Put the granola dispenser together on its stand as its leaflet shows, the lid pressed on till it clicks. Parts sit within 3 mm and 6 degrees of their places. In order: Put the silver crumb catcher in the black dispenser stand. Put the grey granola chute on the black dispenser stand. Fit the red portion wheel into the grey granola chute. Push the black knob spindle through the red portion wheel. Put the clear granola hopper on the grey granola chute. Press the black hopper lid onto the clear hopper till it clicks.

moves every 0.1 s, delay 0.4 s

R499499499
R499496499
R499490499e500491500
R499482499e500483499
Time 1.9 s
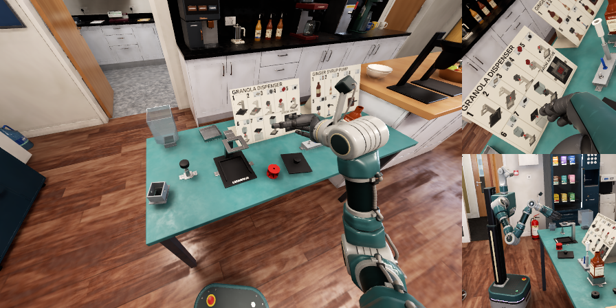C547 R545576353428541556568526569096t515488623i521606624m504606625r487607622l472604602e587619269

R498477499e501478498
R498479499e501479498
R499485499e500484497
R499493499
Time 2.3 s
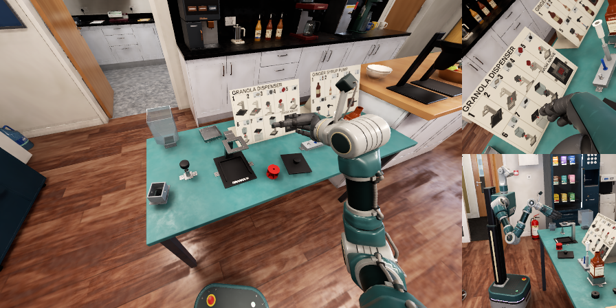C547 R545576353428541556568526568096t515488623i521606624m504606625r487607622l472604602e587620269

hold
hold
hold
hold
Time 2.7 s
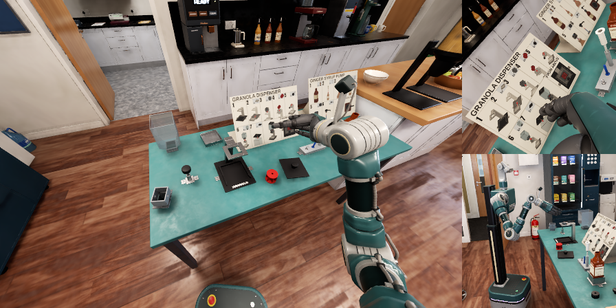C547 R545577353428541556568526568096t515488623i521606624m504606625r487607622l472604602e587619269

B501501502
B503504511
B507510526
B512516543
B516522557
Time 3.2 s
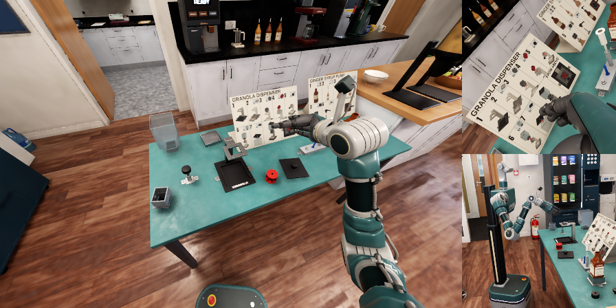C547 R545576353428541556568526568096t515488623i521606624m504606625r487607622l472604602e587619269

B519526567
B520528572
B519528573
B518527569
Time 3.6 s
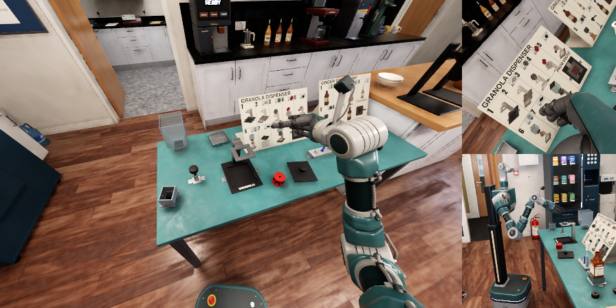C547 R545576353428541556568526569096t515488623i521606624m504606625r487607622l472604602e586619270

B516524561
R500499498 B513519549
B509512535
B505506518
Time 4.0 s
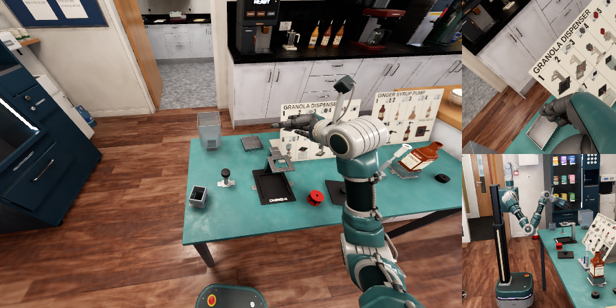C548 R545577353428541556568526568096t515488623i521606624m504606625r487607622l472604602e587619268

hold
hold
hold
hold
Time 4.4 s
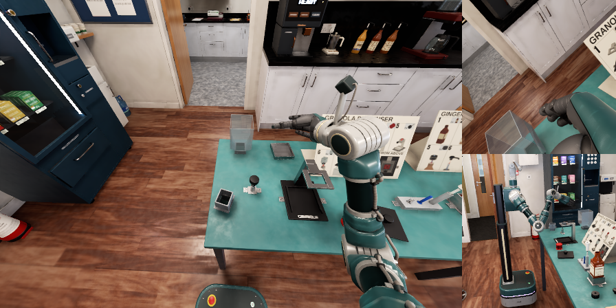C548 R546576352428541556568526568096t515488623i521606624m504606625r487607622l472604602e588619268

hold
hold
hold
hold
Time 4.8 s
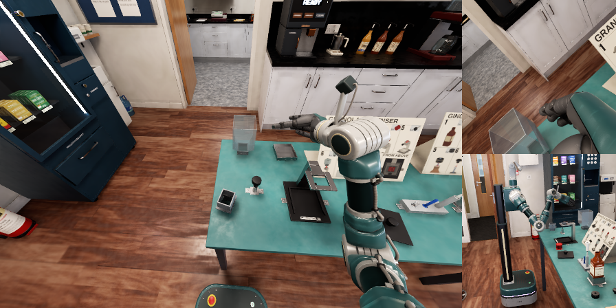C547 R545576353428541556568526568096t515488623i521606624m504606625r487607622l472604602e587619269

Rm500497500
Ri498500500m500480498r500487501l500497502
Ri496500500m501453483r500460494l502476507
Ri495500500m502444459r502439468l506444494
Rm502461454r503449451l507439465
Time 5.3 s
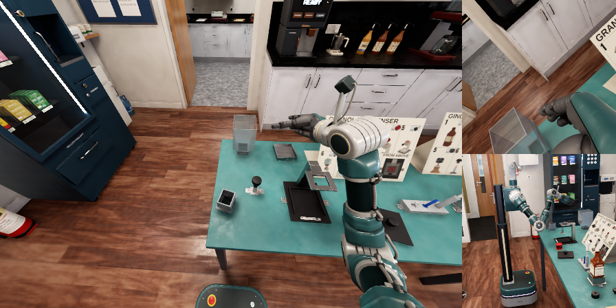C547 R545576353428541556568526568096t515488623i521606624m504606625r487607622l472604602e587619269

Ri498500500m501485467r502476453l504462454
Rr501496474l501491465
Rl500500488
Rt500501500i500499500l501501495
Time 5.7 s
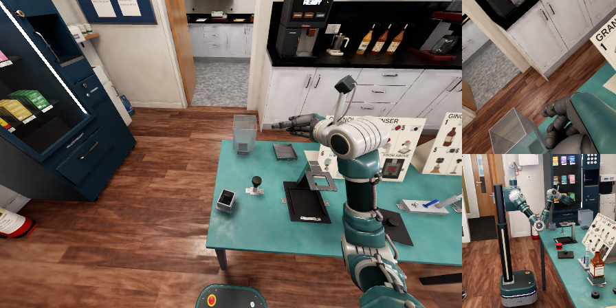C547 R545576353428541556568526568075t515488623i517605624m505550597r488552603l476561605e587619269

R499507505499502498500t500506501i500493501
R499519513496505496500t500512501i500489501
R499532521494509493500t500515501i500486501
R499541527492512491500t500513500i500486500
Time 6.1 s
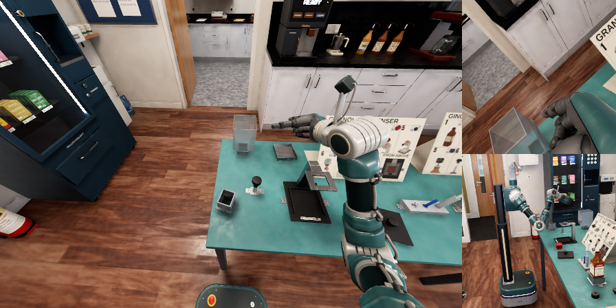C547 R545576353428541556568526568072t515488623i516605624m506544575r490540567l478538562e587619269

R499546530491514490500t500512500i500487500
R499547530491514490500t500514500i500487500
R499548528491515490500t500514500i500488500e484501512
R500548527491515489500t500511500i500488500
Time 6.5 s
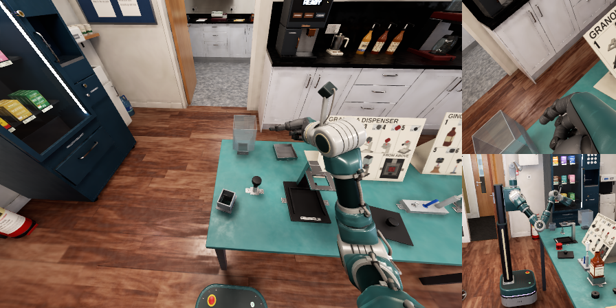C547 R546586359436549559575525561051t515502624i516591625m506544575r490541566l479539560e586620269

R503548527491515489500t500509500i500489500
R506547527491514489500t499508500i499493500
R512546527491514490500t500508500i499496500
R518544527492513491500t500503500i499497500e485492518
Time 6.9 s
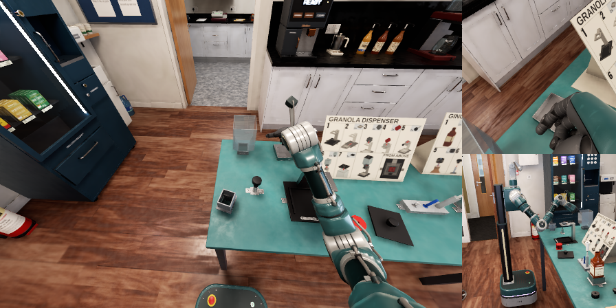C547 R547606372456565563589521541027t515517624i516575625m506544574r490541566l479539560e579621274

R524543527493512492500i500498500e488489518
R528540526493511492500t501510497i502488497m500500498r500500498l500500498
R525533522494509493500t500502500i500499500m501500500r500500499l500500499
R519525516496507495500t501508498i501492498m500500499r500500499l500500499
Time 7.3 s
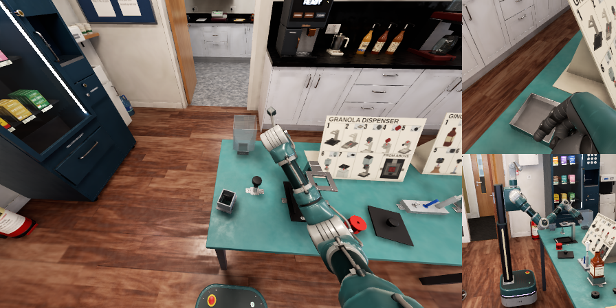C547 R552627384479577560597511520013t515527624i515567625m506544574r490541566l479539560e571620280

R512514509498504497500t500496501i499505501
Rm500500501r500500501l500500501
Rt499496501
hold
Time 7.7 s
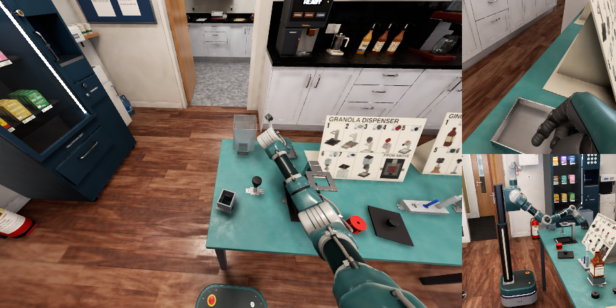C548 R562643394495584554600502506005t515532623i516561625m506544574r490540565l479539559e565615287

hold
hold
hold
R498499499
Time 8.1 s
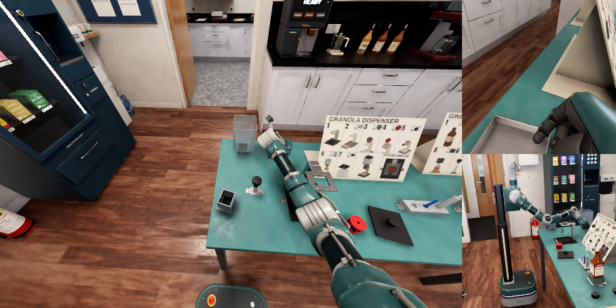C547 R565645395498585553600500504009t515530624i515564625m506544574r490540566l478539560e564614289

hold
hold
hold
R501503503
